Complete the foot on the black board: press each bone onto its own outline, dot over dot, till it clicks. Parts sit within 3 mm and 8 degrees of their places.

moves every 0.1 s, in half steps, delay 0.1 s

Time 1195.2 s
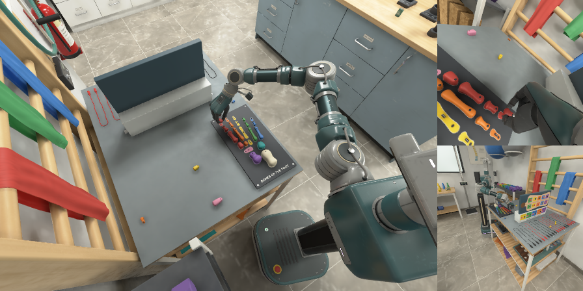C561 R501706399501600495422497437004t515533625i515561626m507544568r490541561l479540555e592637394

R503500497501502501500
R504506496503508503500
R506512497503514503500t502507498
R503516497
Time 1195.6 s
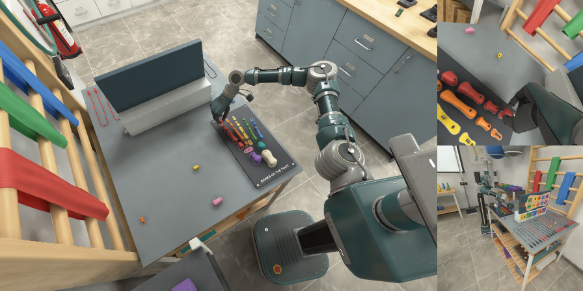C561 R501707399499600496420497440004t515533625i515561626m507544568r490541561l479540555e594637394

R503516497
R500512500
R499510501
R499508499
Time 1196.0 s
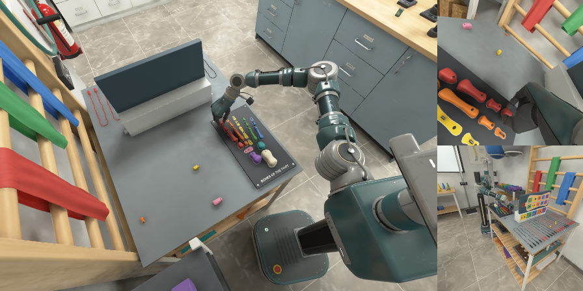C561 R501710399499600496418497442004t516533625i515561626m507544568r490541561l479540555e594637394

R501508496
hold
hold
hold
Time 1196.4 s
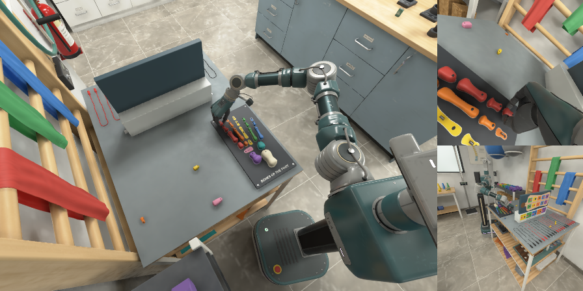C561 R501711399499600496418497442004t516533625i515561626m507544568r490541561l479540555e593637394

Rt500506499
Rt500503499i500497499
Rt501500500i500501500
Rt500499500
Rt500498500i500501500
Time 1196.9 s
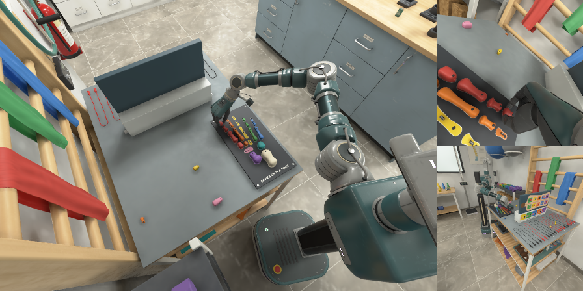C561 R501711399499600496418497442005t515533625i515562626m507544568r490541561l479540555e593637394

Rt500497500i500502500
Rt500496500i499503500
Ri499504500m500500502r500500502l500500502
Ri500502499m500499503r500499503l500499502
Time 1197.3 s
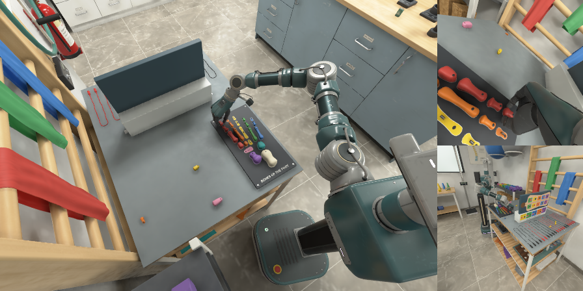C561 R501711399499600496418497442009t515530625i515564626m507544568r490541561l479540555e594637394

Rm500499503r500499503l500499503
Rm499500502r500500502
Rm499500502r500500502l500500502
hold
R501494499m500501502
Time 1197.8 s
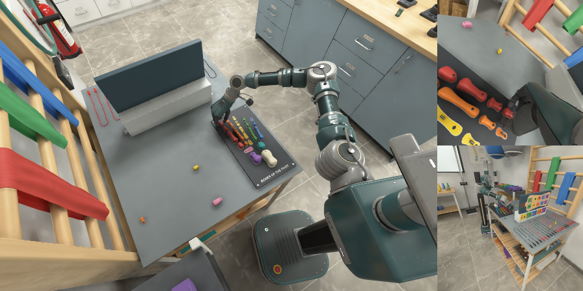C561 R501711399499600496418497442011t515528625i515566625m506543572r490540565l478539559e594637394

R501488499
R501484499
R501484496t500502500
R499486499503502500500t500506500i500495500
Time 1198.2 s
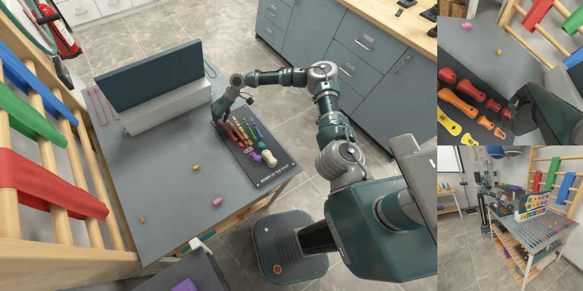C561 R501709399499600496418497442012t515528625i515566625m506544574r490540566l478539559e594637394

R494494503507502499500t500506500
R496498504507500499500t500506500i500495500
Rt500506500i501495500
Rt500506500i501495500l501500500
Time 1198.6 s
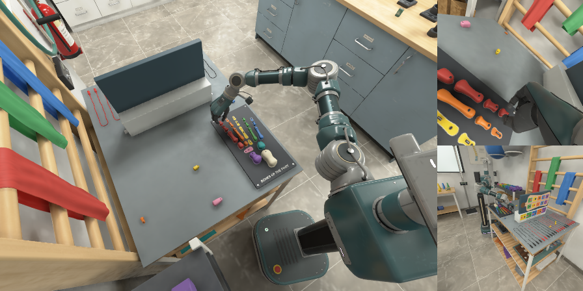C561 R500708400499600500418500443003t515535625i515561625m506544574r490540566l478539559e594636394

Rt500506499i501495500
R500500497t499506499i500495500
Ri500495500
R500502497t500502500i501495500
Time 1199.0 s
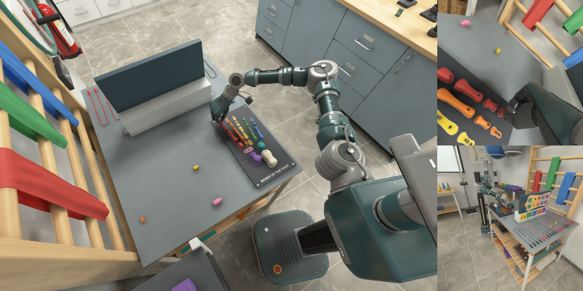C561 R500708400499600500418500443000t515541624i516556626m506544574r490540566l479539559e594636394

R501506499t501504499i501494498
R501512499t501510497i502489496m500500497r500501498l500500498
R501518499t500506498i500495498r500500497
R503524497t501508498i501493498m500500497l500500497
